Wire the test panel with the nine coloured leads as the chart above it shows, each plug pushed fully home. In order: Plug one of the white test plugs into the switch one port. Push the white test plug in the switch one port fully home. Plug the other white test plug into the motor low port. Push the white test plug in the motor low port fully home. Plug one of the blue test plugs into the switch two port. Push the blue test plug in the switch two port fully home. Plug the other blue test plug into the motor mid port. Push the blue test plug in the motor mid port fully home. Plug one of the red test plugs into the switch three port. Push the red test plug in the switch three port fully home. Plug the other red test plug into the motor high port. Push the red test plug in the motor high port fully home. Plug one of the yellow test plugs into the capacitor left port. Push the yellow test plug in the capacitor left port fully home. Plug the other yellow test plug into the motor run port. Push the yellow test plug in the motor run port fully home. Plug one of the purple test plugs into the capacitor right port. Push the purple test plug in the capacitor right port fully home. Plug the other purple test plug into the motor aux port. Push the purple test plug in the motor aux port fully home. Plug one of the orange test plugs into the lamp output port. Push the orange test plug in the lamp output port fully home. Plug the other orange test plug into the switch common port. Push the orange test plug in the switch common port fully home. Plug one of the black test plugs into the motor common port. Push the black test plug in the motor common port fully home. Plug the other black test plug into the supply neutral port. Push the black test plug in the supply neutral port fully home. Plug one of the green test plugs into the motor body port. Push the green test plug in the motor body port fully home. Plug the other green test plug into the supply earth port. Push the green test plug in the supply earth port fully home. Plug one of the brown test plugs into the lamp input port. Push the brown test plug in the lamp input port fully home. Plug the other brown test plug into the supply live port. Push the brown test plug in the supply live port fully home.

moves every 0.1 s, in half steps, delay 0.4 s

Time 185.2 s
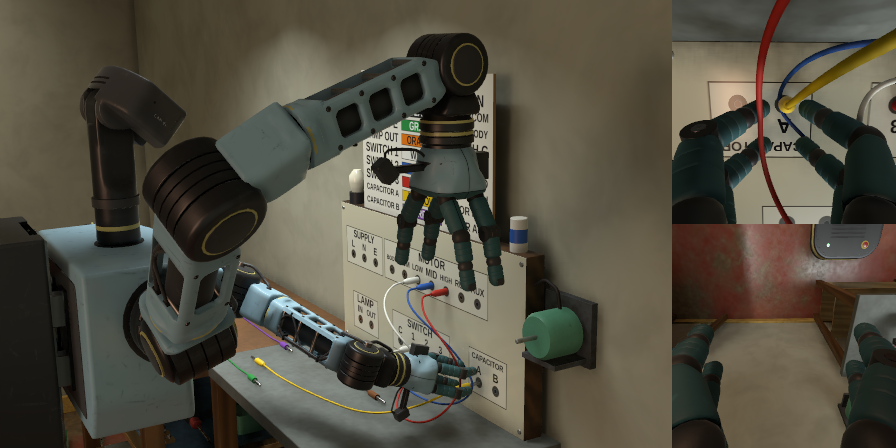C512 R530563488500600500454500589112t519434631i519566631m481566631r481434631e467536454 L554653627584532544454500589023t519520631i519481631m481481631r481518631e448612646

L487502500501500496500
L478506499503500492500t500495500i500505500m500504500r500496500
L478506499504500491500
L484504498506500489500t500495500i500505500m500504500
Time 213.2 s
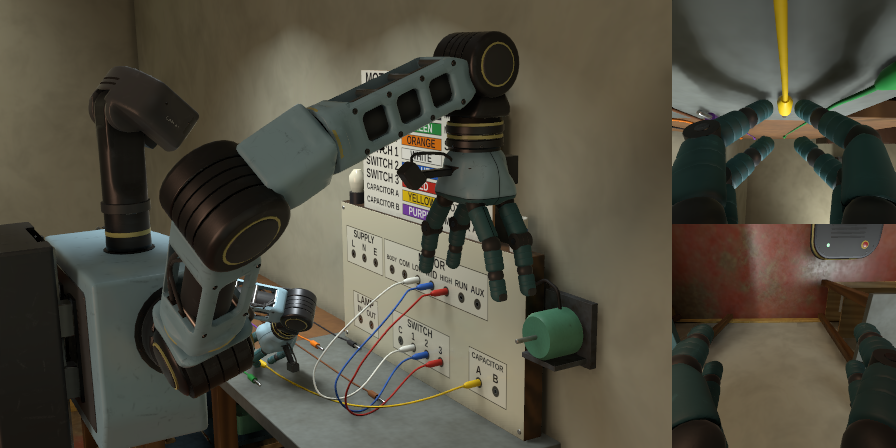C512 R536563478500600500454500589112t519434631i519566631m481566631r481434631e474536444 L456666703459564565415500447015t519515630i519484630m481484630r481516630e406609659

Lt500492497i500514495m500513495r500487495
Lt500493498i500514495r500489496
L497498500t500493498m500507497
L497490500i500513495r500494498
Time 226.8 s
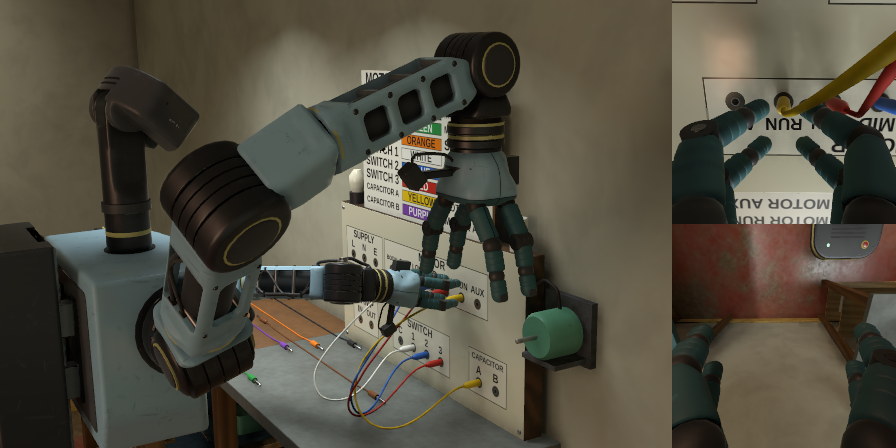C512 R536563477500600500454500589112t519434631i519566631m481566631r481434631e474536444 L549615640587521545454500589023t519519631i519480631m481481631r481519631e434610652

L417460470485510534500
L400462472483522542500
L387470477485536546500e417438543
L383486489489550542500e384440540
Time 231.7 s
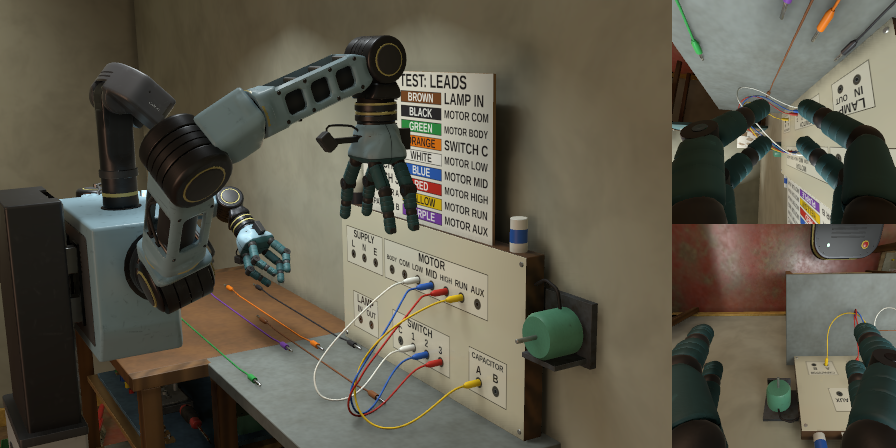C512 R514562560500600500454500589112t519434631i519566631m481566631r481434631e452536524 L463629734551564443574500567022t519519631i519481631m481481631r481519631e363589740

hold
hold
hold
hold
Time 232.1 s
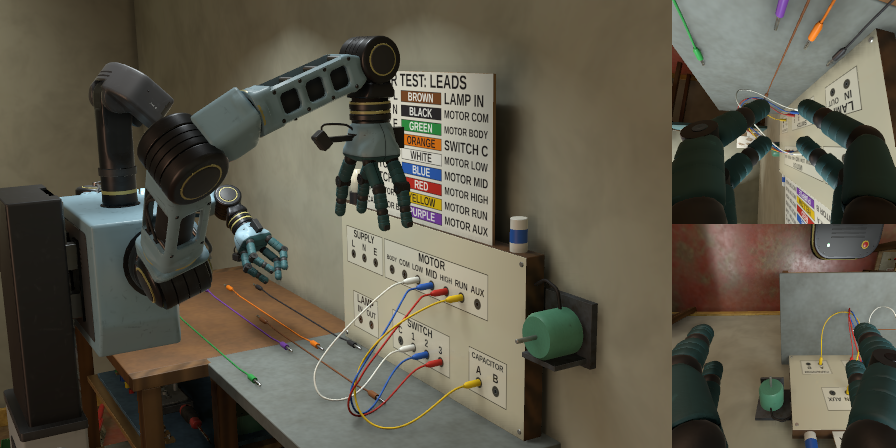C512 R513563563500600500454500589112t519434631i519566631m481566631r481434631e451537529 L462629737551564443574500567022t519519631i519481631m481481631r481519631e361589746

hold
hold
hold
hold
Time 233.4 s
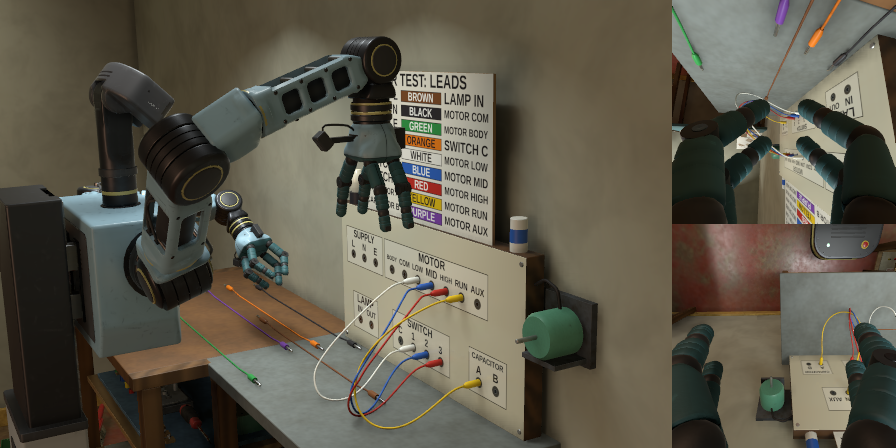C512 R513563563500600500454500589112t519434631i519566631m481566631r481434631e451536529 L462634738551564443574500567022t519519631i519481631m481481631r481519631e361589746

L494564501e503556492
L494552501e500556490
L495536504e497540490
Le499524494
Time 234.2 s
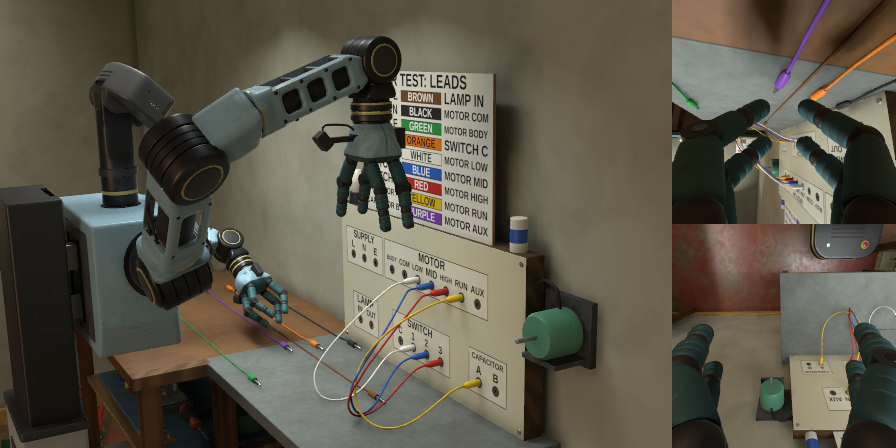C512 R513563563500600500454500589112t519434631i519566631m481566631r481434631e451536529 L461656739552564443574501567022t519519631i519481631m481481631r481519631e363600745

L504506491
L513514482
L524528471500502500500
L532538464
L530542467500502500500
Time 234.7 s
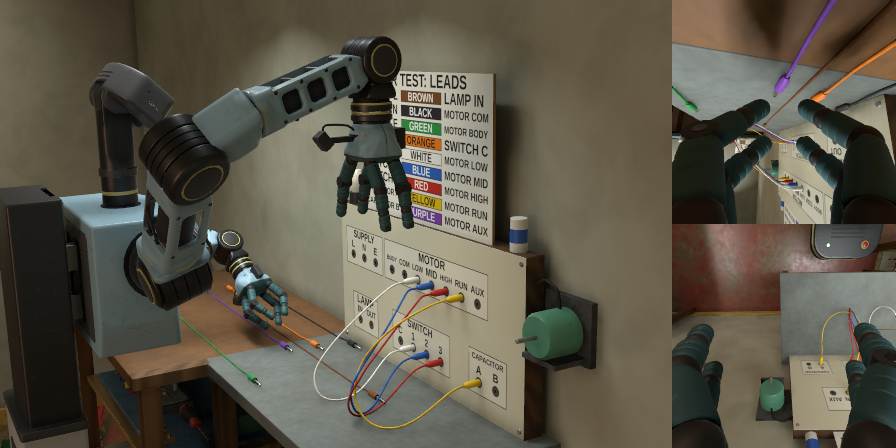C512 R513563563500600500454500589112t519434631i519566631m481566631r481434631e451536530 L461657739552564443574500568022t519519631i519481631m481481631r481519631e363602744

L522540474t500499500i500501500m500501500r500499500
L512530484t500496499i500506498m500506498r500494498
L504522491t500497500i500504500m500503500r500496500
Lt500497499i500506499m500505499r500495499
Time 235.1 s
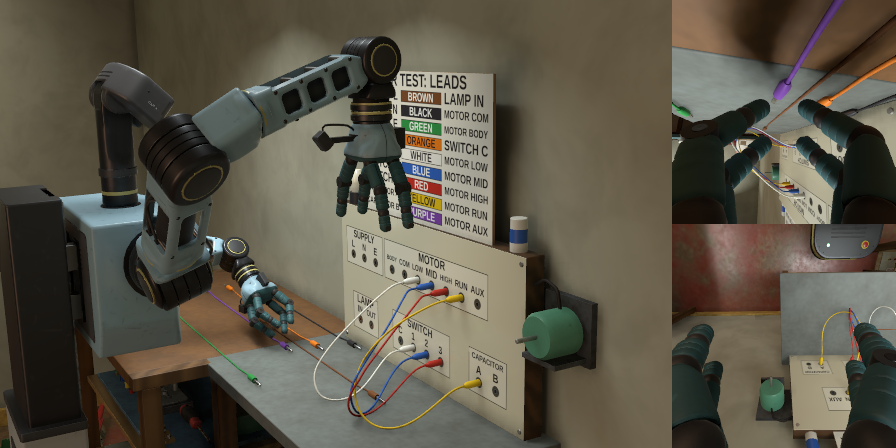C512 R513563563500600500454500589112t519434631i519566631m481566631r481434631e451536530 L465662734551564443574501567022t519519631i519481631m481481631r481519631e366606744

Lt500501500i500499500m500499500r500501500
Lt500497499i500504498m500505498r500496498
Lt500497501i500504501m500503501r500497501
Li500503501
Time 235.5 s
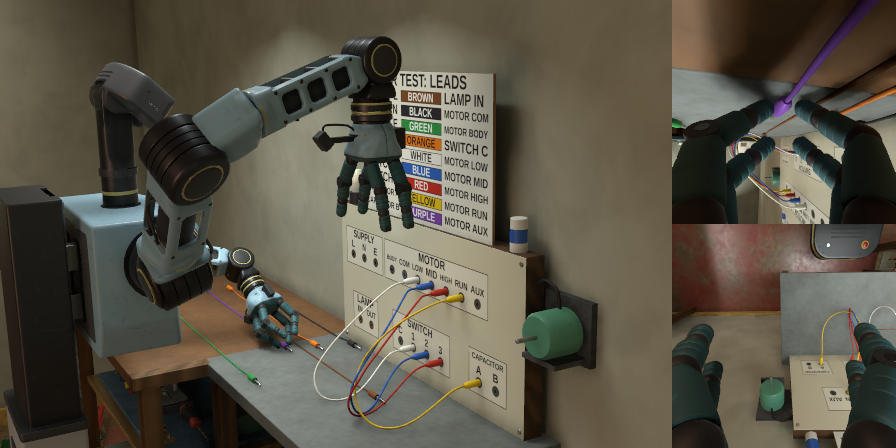C512 R513563563500600500454500589112t519434631i519566631m481566631r481434631e451536529 L468667732551564442575501567015t519516631i519485631m481484631r481515631e369611743

Lt500497500i500499501m500502501r500498501
Lt500501500i500497500m500504500r500496500
L500504497500502500500m500505500r500495500
hold
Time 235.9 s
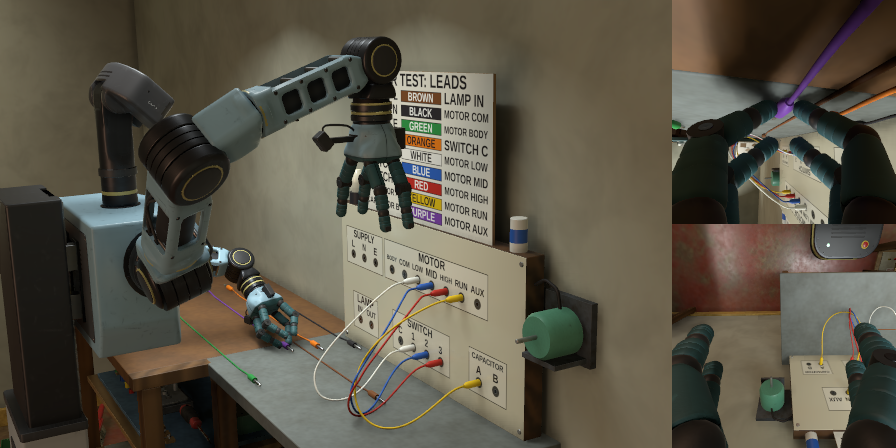C512 R513563563500600500454500589112t519434631i519566631m481566631r481434631e451536530 L468667732551564443574500567011t518515631i519487631m481488630r481513630e369611743

Lm500505500r500496500
L497502498500500500500t500499500i500501500m500502499r500498499
Lt500495498i500506498m500507496r500493496
Lt500491497i500511496m500512494r500488494
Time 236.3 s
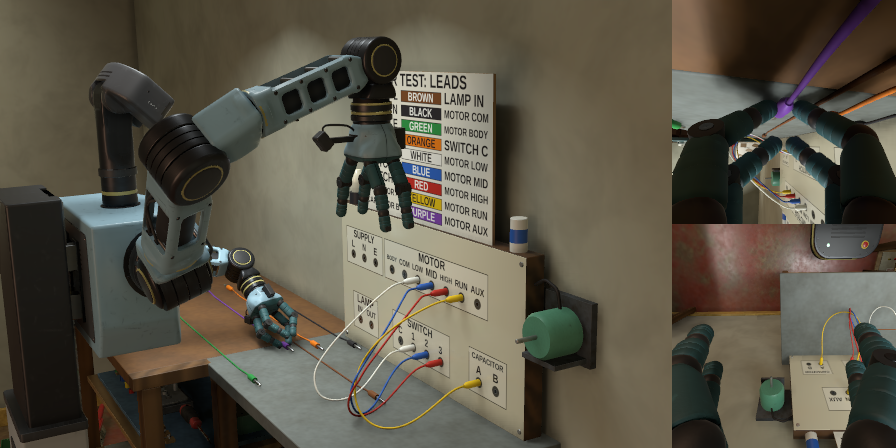C512 R513563563500600500454500589112t519434631i519566631m481566631r481434631e451536530 L468667732551564443575500566011t518514631i519487630m481492631r481509631e369611743

Lt501491496i500513495m500513493r500487493
L498496499
L498490499t500493497
L500478500r500488494
L497466500t500496499i500508497m500508496r500492496
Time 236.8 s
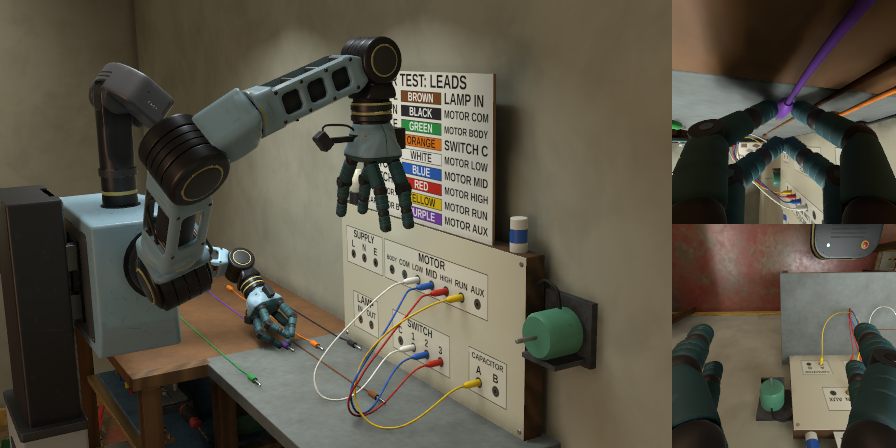C512 R513563563500600500454500589112t519434631i519566631m481566631r481434631e451536530 L468667731551564443575500566008t518512630i519488630m481494630r481506630e369611743

L498458499t500499500i500505498m500504498r500496498
L498458499
L498464499
L498474499t500497499
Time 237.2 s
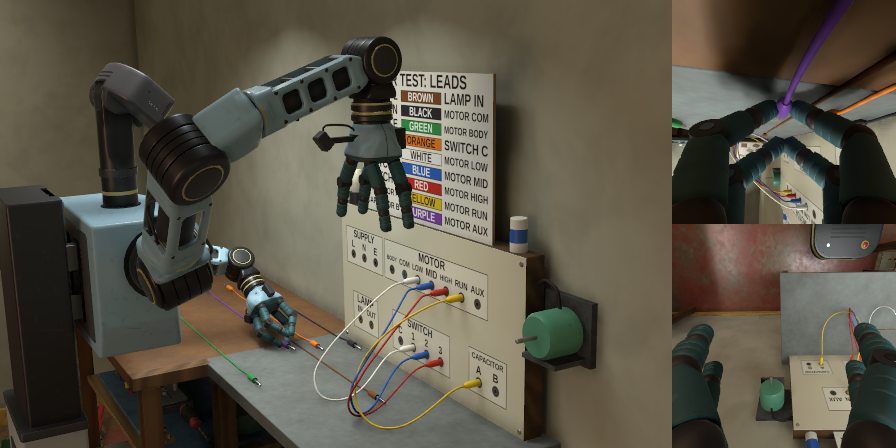C512 R513563563500600500454500589112t519434631i519566631m481566631r481434631e451536530 L468666731551564443575500566007t518512630i519488630m481495630r481506630e368611743

L498484499
hold
hold
hold
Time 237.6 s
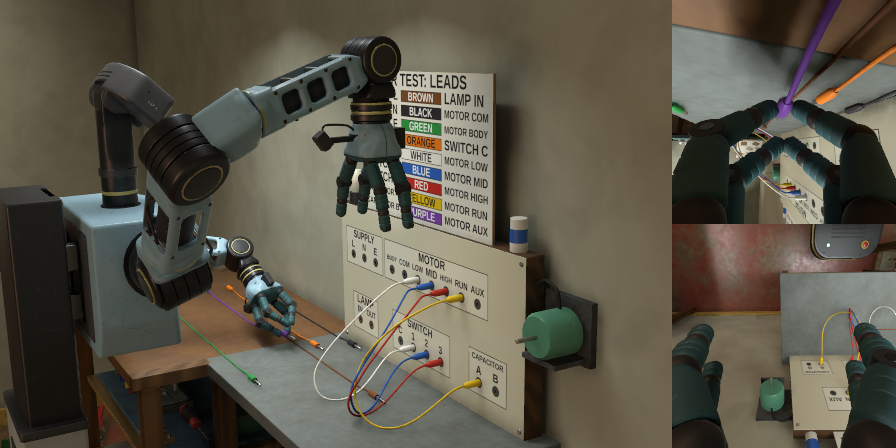C512 R513563563500600500454500589112t519434631i519566631m481566631r481434631e451536530 L468659732551564443575500566009t519513630i519488630m481494630r481507630e367608744

hold
L495490494500498500500
L488480486500496500500
L477460470502492501500
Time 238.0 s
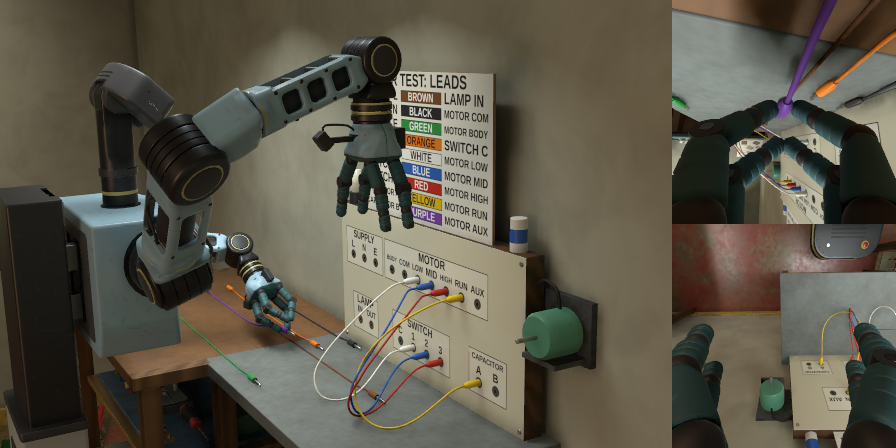C512 R513563563500600500454500589112t519434631i519566631m481566631r481434631e451536529 L468657731551564443575500566009t519513630i519488630m481494630r481507630e367607744

L468444456502490501500
L462434447502488501500
L462434444502488501500t500496499i501506498m500506498r500493498
L468444453t500495499i501508498m500508497r500492497
L476460465499494502500t500494498i501509497m500509496r500491496
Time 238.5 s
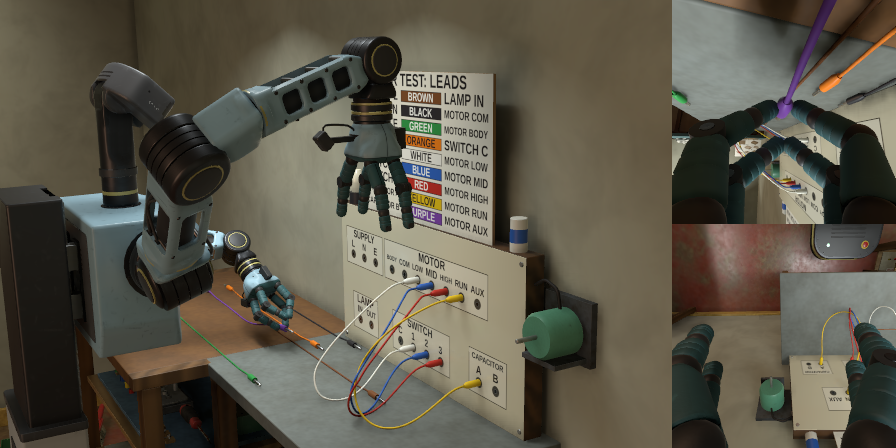C512 R513563563500600500454500589112t519434631i519566631m481566631r481434631e451536529 L466655730552565444573500568009t519513630i519488630m481494630r481507630e364604744

L486476479t500494498i501511496m500511495r500490495
Li501509496m500509496r500491496
L497496498500500500500t500498499i501504498m500505498r500496498
L498498499i501504498
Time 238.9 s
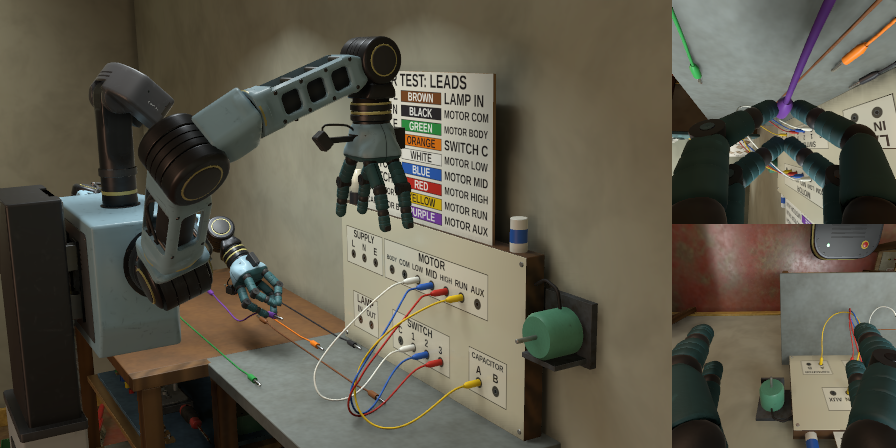C512 R513563563500600500454500589112t519434631i519566631m481566631r481434631e451536530 L461644722555566449568499573008t519513631i519488630m481494630r481506630e357586744

Li501505498
Lt500497499i501505498r500494498
B500498500
B499492500
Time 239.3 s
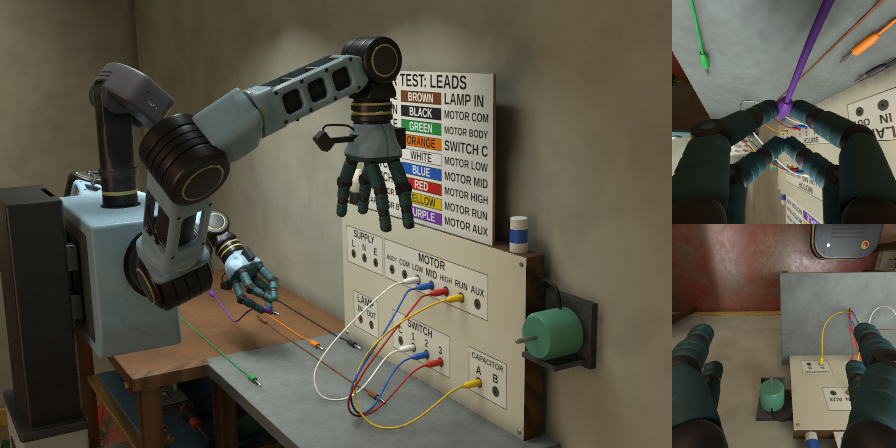C512 R513563563500600500454500589112t519434631i519566631m481566631r481434631e451536530 L459641719556566449567500574008t519512631i519488630m481494630r481506630e356581744

B497483500
Li501505498 B495474500
Li501505498 B493465500
Li501505498 B492457500
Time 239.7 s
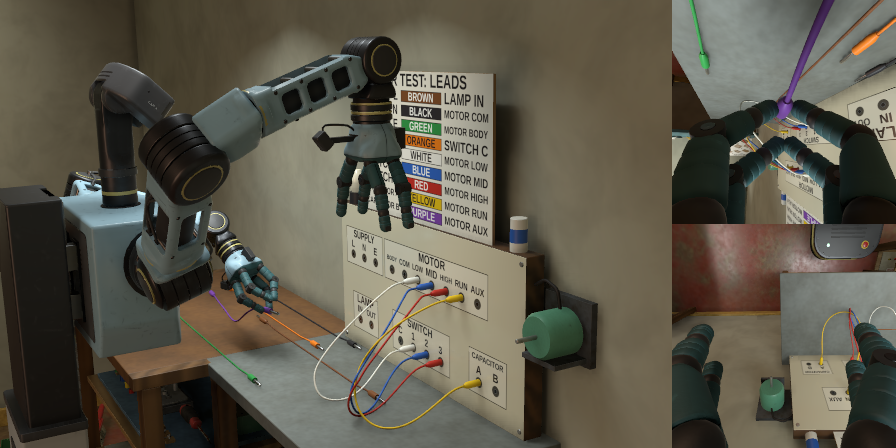C512 R513563563500600500454500589112t519434631i519566631m481566631r481434631e451536529 L459641719556566449567500574009t519513631i519488630m481494630r481507631e356582743

Li501505498 B491451500
Li501505498 B490445500
Li501505498 B489440501
Li502505498 B489437501
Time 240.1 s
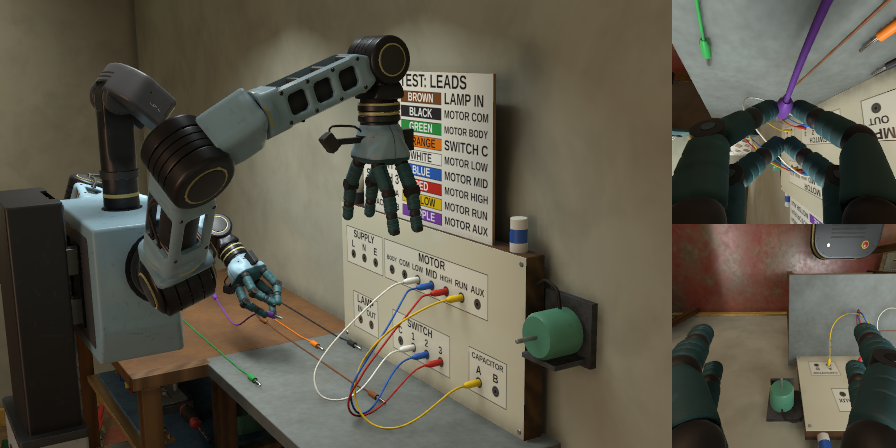C512 R516562553500600500454500589112t519434631i519566631m481566631r481434631e454537519 L462642709556566449567500574009t519513631i519488630m481494631r481506631e359582733

Li502505498 B488435500
Li502505498 B488433500
Li502505498 B488434500
Li502505498 B488436500
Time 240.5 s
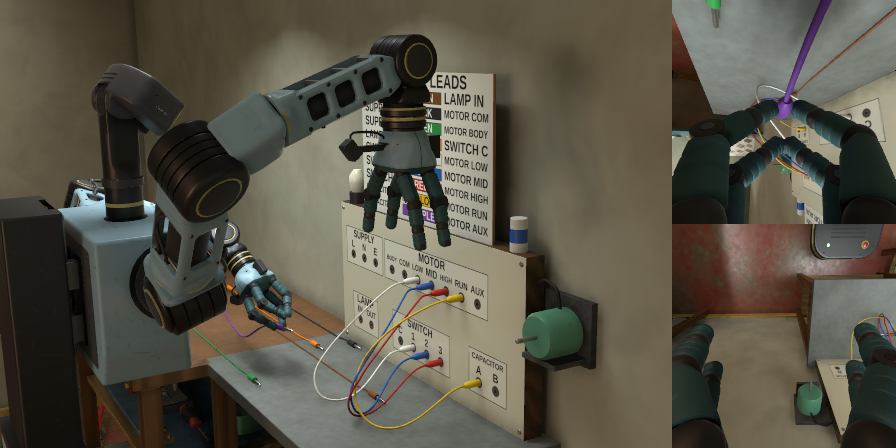C512 R523562531500600500454500589112t519434631i519566631m481566631r481434631e461536496 L469642686556566449567500574009t519513631i519488630m481494631r481506631e366582710

Li502505498 B489438500
Li502505498 B490442501
L497500500i502505498 B491447501
Li502505498 B491453500
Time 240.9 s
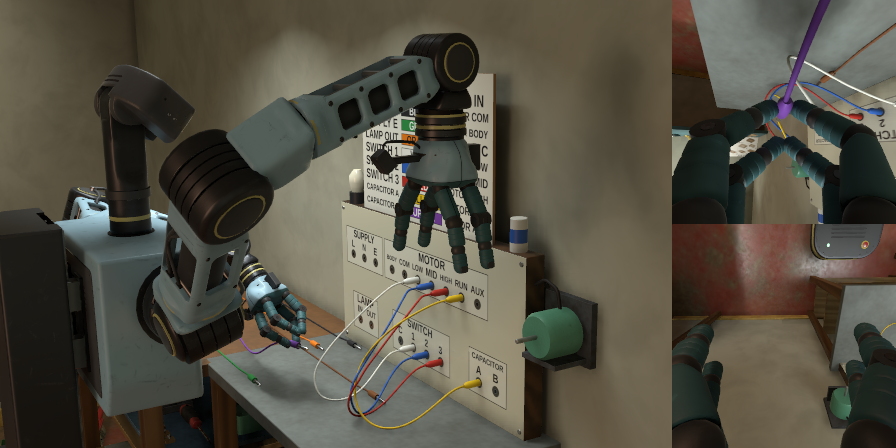C512 R532563502500600500454500589112t519434631i519566631m481566631r481434631e470536468 L478641658556566450567500574009t519513631i519488630m481494631r481506631e374582682

Li502505498 B492461500
Li502505498 B494469500
Li502505498 B496477500
Li502505498 B498486500
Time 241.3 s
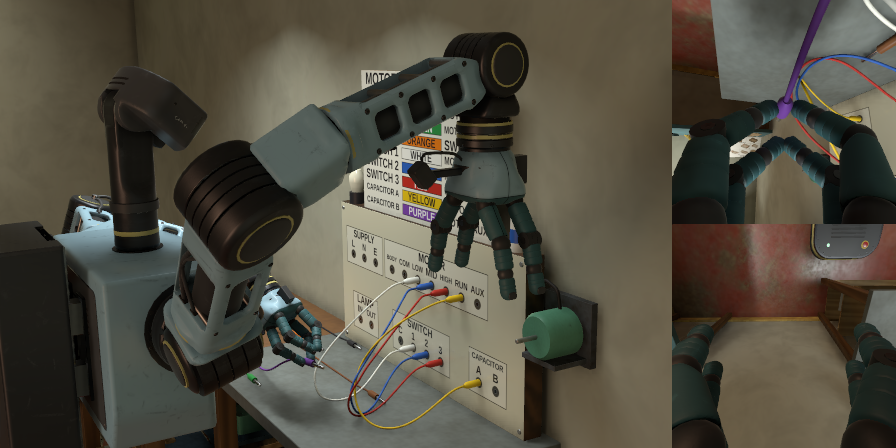C512 R540563477500600500454500589112t519434631i519566631m481566631r481434631e477536444 L485641633556566450567500574009t519513631i519488630m481494631r481506631e382582657

Li502505498
Li502505498
Li502505498
Li502505498
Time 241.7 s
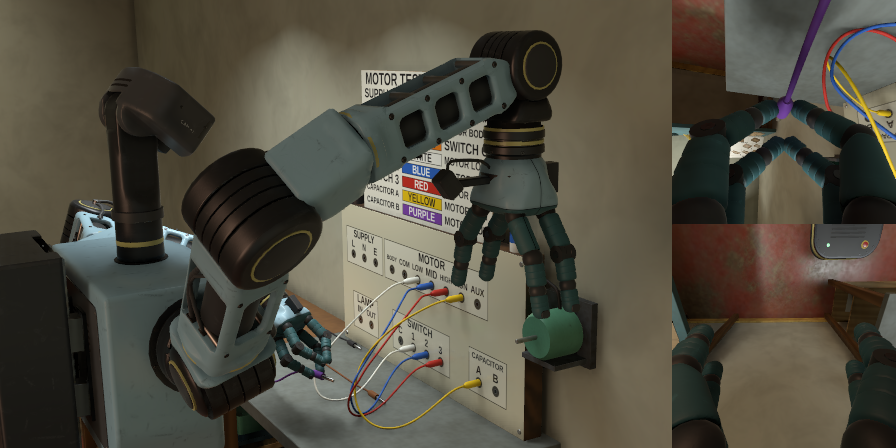C512 R544563463500600500454500589112t519434631i519566631m481566631r481434631e481536430 L489641619556566450567500574009t519513631i519488630m481494631r481506631e386582643

Li502505498
Li502505498
Li502505498
Li502506498
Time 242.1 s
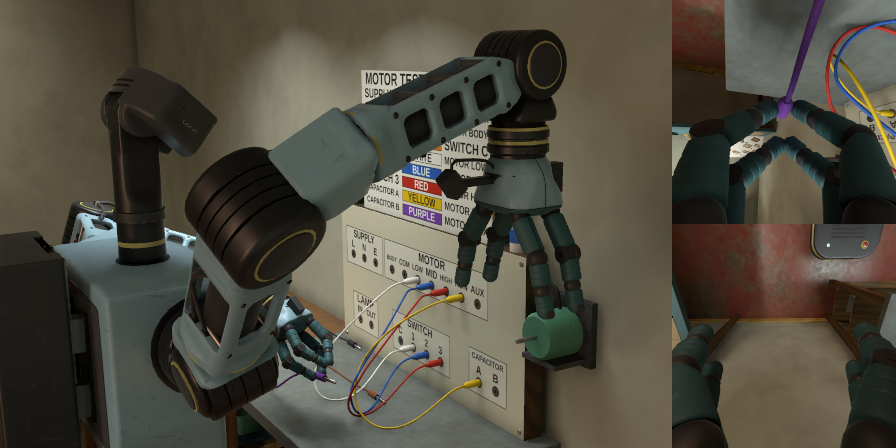C512 R544563463500600500454500589112t519434631i519566631m481566631r481434631e482536428 L490642618556566450567500574009t519513631i519488630m481494631r481506631e386582642

Li502506498
Li503506498
Li503505498
Li503505498
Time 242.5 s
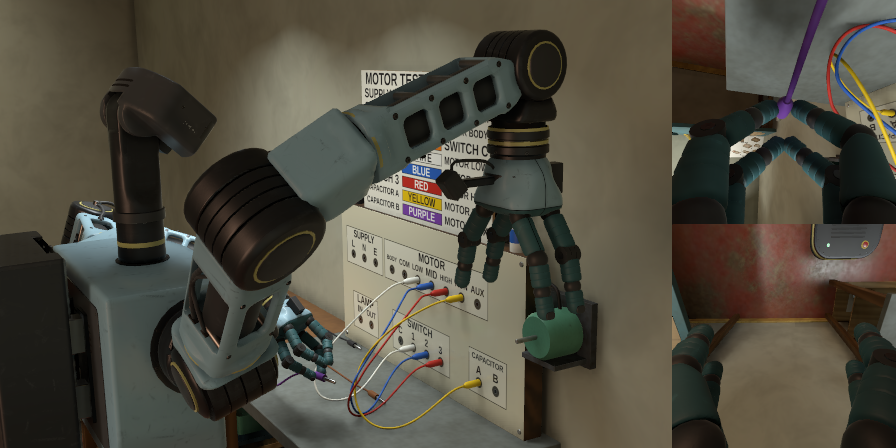C512 R544563462500600500454500589112t519434631i519566631m481566631r481434631e482536428 L490641618556566450567500574009t519513631i519488630m481494631r481506631e386581642

Li503505498
L500498497i503505498
L507498488500498500500i503505498
L518500473502494501500i503505498
L536502449502488501500i503505498
L553502430502482501500i503505498
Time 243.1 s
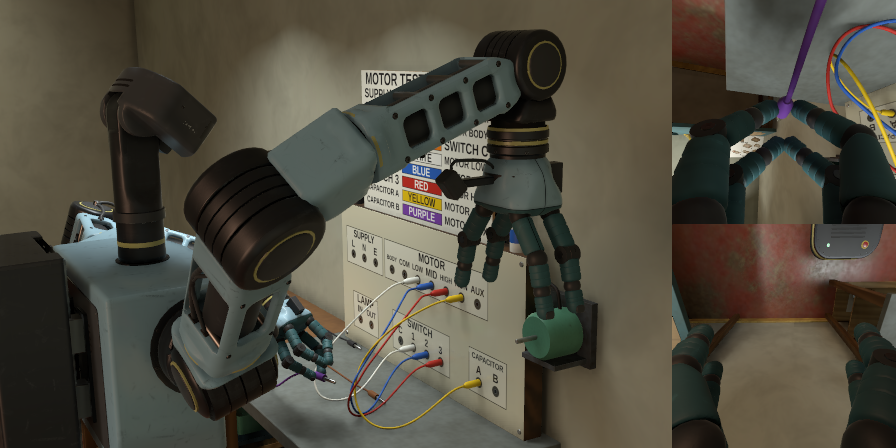C512 R544563462500600500454500589112t519434631i519566631m481566631r481434631e482536428 L490641618556566450567500574008t519513631i519488630m481494631r481506631e386581642

L570502418502472501500i503506497m500506497r500494497
L584502416502460501500t500495499i503508497m500508497r500492497
L596504420503446500500t500494498i503509496m500509496r500491496
L602506429501436498500t500493498i503510496m500510495r500490495
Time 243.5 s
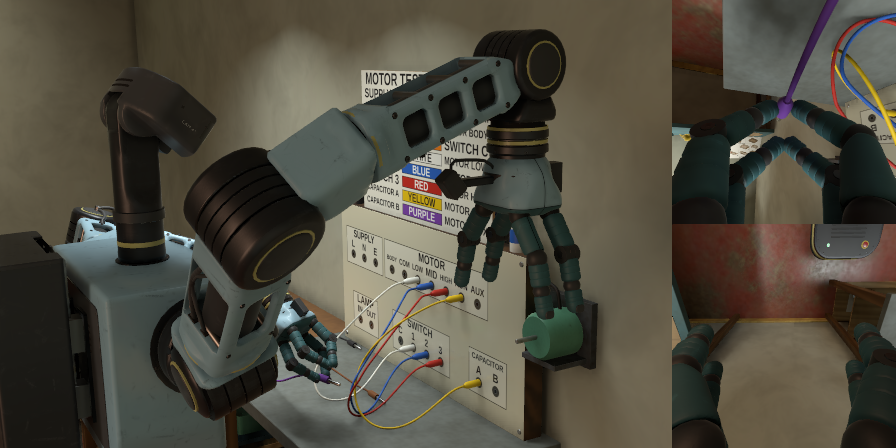C512 R544563462500600500454500589112t519434631i519566631m481566631r481434631e482536428 L493642614556567452565500576008t519513631i519488630m481494631r481506631e387586643

L603506443502430497500t500493497i503512495m500512494r500488494
L597506461501426496500t500492496i503513494m500513493r500487493
L589508482501424496500t500492497i503513495
L582510502501424498500i503513494
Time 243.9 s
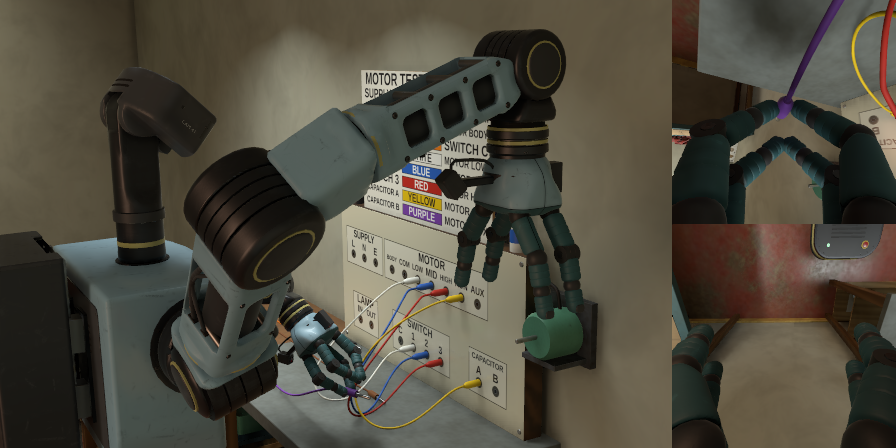C512 R544563463500600500454500589112t519434631i519566631m481566631r481434631e482536428 L505644601563569464549501587008t519513631i519489630m481494631r481506631e397607642

L576512515501426498500i503513494
L572514524501430498500i503513494
L567516534501434498500i503513494
L567516541503440500500i503513494
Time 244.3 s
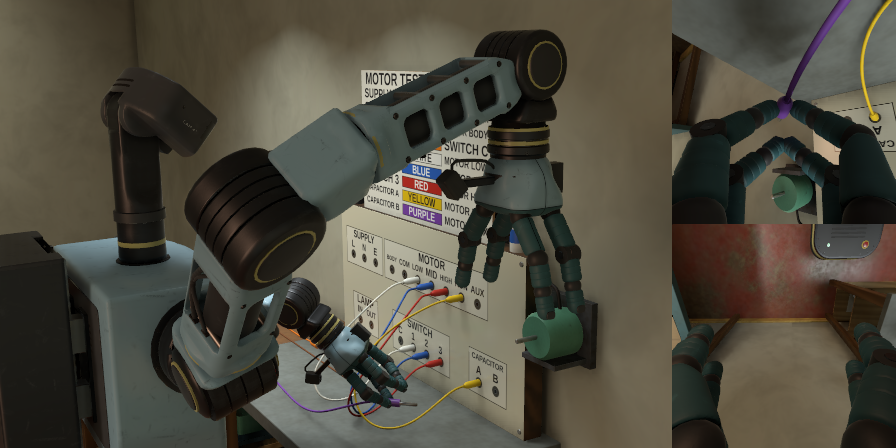C512 R544563462500600500454500589112t519434631i519566631m481566631r481434631e482536428 L522645595573568491512500599007t519512630i519489630m481495630r481506630e417627634

L564516548502448501500i503513494
L563516550502456501500i503513494
L559514547500466500500i503513494
L554514541500478500500i503513494
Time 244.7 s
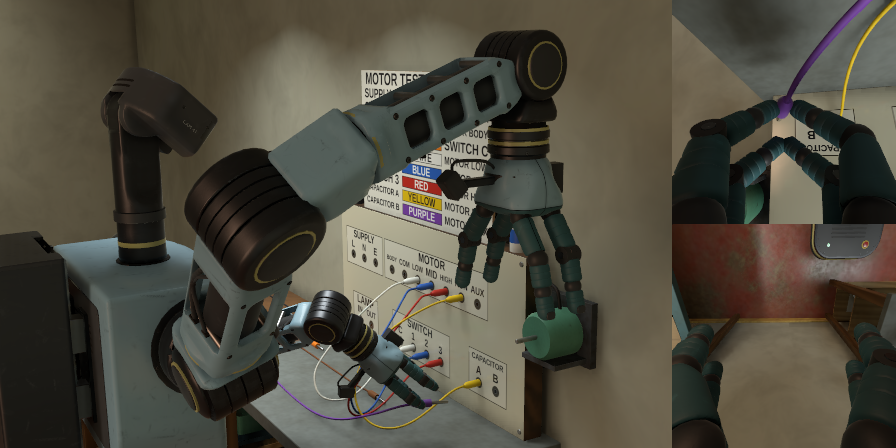C512 R544563462500600500454500589112t519434631i519566631m481566631r481434631e482536428 L535647599571568521472500596007t519512630i519489630m481495630r481506630e433635623

L549512535500488500500i503513494
L541510529i503513494
L532506521i503513494
L521504516i503513494
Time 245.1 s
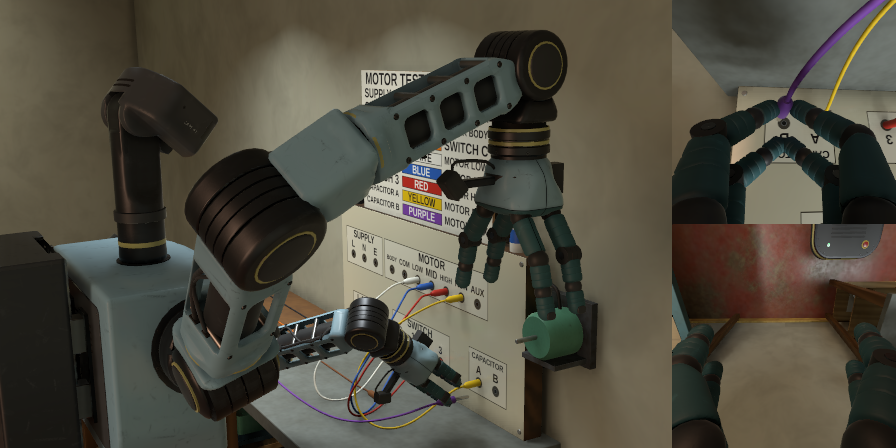C512 R544563462500600500454500589112t519434631i519566631m481566631r481434631e482536428 L546650607562568539447500585007t519512630i519489630m481495630r481506630e445635616

Li504513494
Lt499493498i504511495m500511495r500489495
L499500502t500496499i504507497m500507497r500493497
Lt500497499i503505498m500505498r500495498
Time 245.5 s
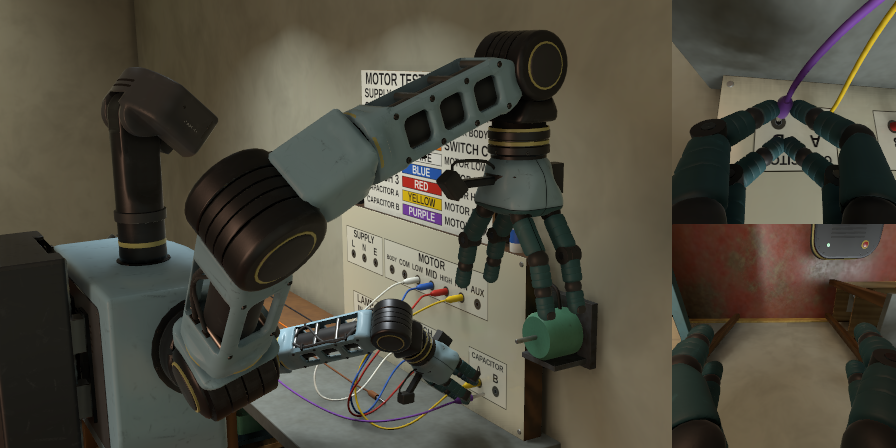C512 R544563462500600500454500589112t519434631i519566631m481566631r481434631e482536428 L554652612560568542442500582007t519512630i519489630m481495630r481506630e450632613

Li503505498
Li503505498
Li503506498
Li503506498
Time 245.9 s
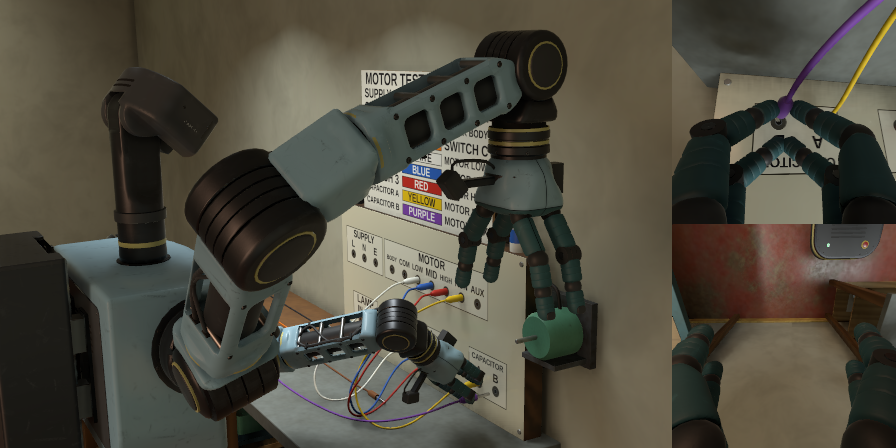C512 R544563462500600500454500589112t519434631i519566631m481566631r481434631e482536428 L556652613560568542443500582007t518512631i519489630m481494630r481506630e451632613

L496498502i503506498
Li503506498
Li503506498
Li503506498
Li503506498
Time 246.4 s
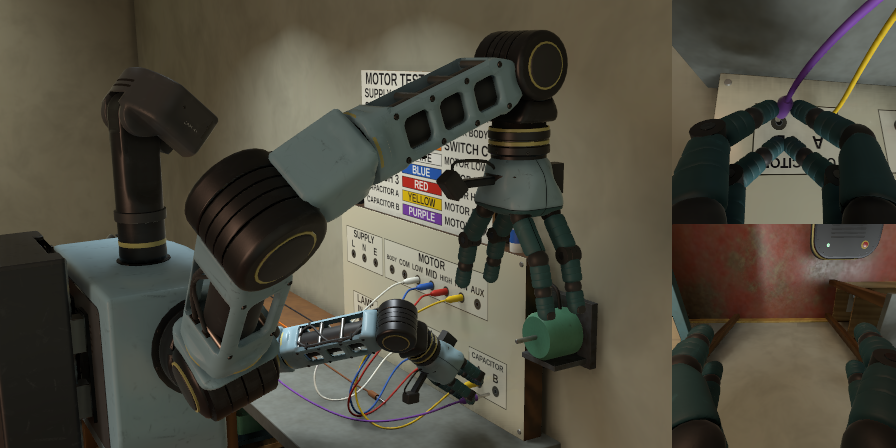C512 R544563462500600500454500589112t519434631i519566631m481566631r481434631e482536428 L556652613560568542443500582008t518513631i519488630m481494631r481506631e451632613

Li503506498
Li503506498
L502498504500498500500i503506498
L508498509i503506498
L515498514499496502500i503506498
L518498513i503506498
L519498512i503506498
L519498512500500500500i503506498
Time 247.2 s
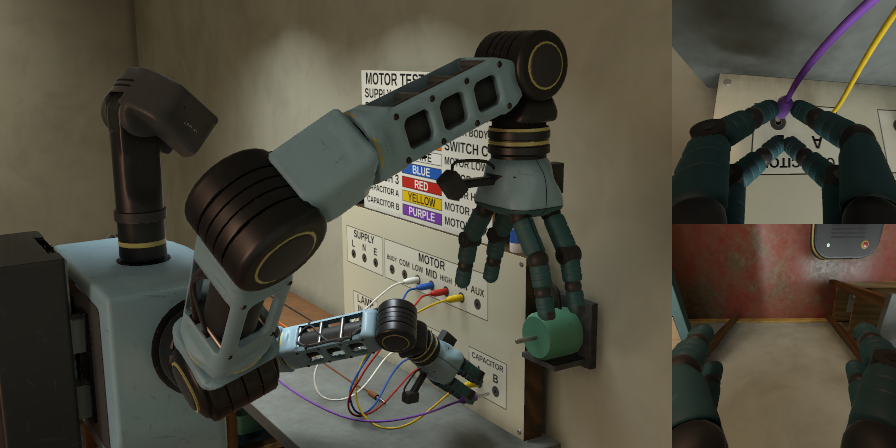C512 R544563462500600500454500589112t519434631i519566631m481566631r481434631e482536428 L556652614560568542443500582008t518513631i519488630m481494631r481506631e451632613

L514500511504500495500i503506498
L510500507507500488500i503506498
L502500504507500488500t500498499i501503499m500503499r500497499
Lt500501500i500499500m500499500r500501500
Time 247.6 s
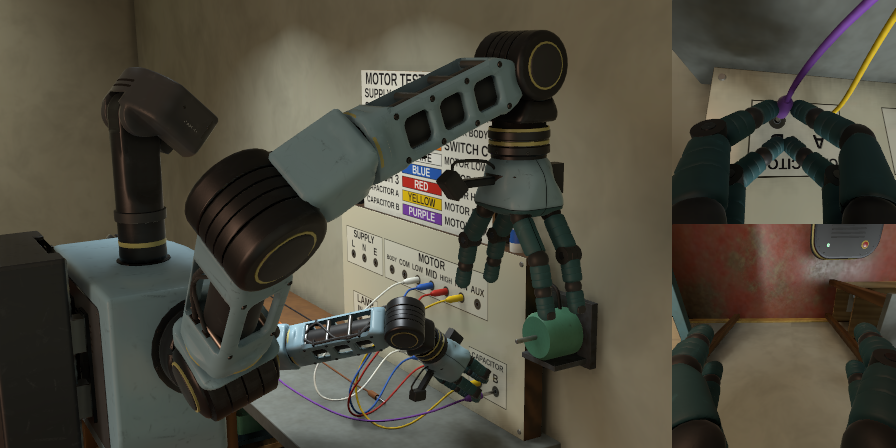C512 R544563462500600500454500589112t519434631i519566631m481566631r481434631e482536428 L559652616559569543441500581008t518513631i519488630m481494631r481506631e454630612

L499500502t500502500i500497500m500498500r500502500
Lt500504500i500495500m500496500r500504500
Lt500507500i500492500m500489500r500511500
Lt500505500i500495500
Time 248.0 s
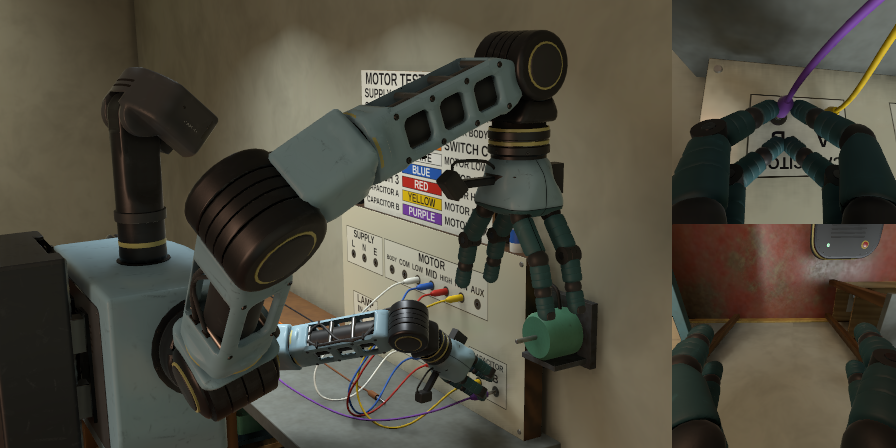C512 R544563462500600500454500589112t519434631i519566631m481566631r481434631e482536428 L561652617562565545441500581008t518513631i519488630m481494631r481506631e454630612

Lt500502500m500492500
hold
hold
Lm500499500r500501500
